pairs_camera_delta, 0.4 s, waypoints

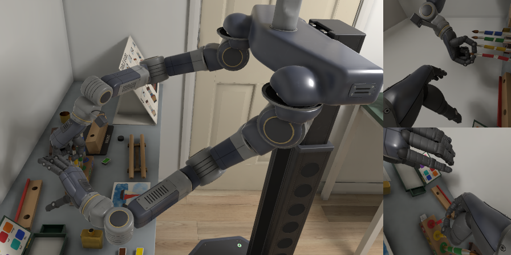R -366 105 986, -4 83 55, -84 27 -47, 0, tips 17 36 106, 19 54 108, 7 45 63, -10 42 57, -22 42 51. L -367 148 846, -94 14 30, 10 98 -17, 96, tips 15 12 123, 21 -106 124, 4 -106 125, -13 -107 122, -28 -104 102. Base. Camera 788, 7 -84 -54

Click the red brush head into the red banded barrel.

R: position x=+3 y=+9 z=+12 rotation rx=-3.3 ry=-1.4 rz=+1.6 grip=+1 thumb thumb_x=+3 thumb_y=+22 thumb_z=-14 index index_x=+5 index_y=-21 index_z=-16 middle middle_x=+0 middle_y=+0 middle_z=+0 ring ring_x=-1 ring_y=+1 ring_z=-1 little little_x=+0 little_y=+0 little_z=+0 | L: position x=+0 y=+0 z=+0 rotation rx=-0.1 ry=+0.0 rz=+0.0 index index_x=+0 index_y=+0 index_z=+0 middle middle_x=+0 middle_y=+0 middle_z=+0 | base forward=+0 left=+0 turn_left=+0.0
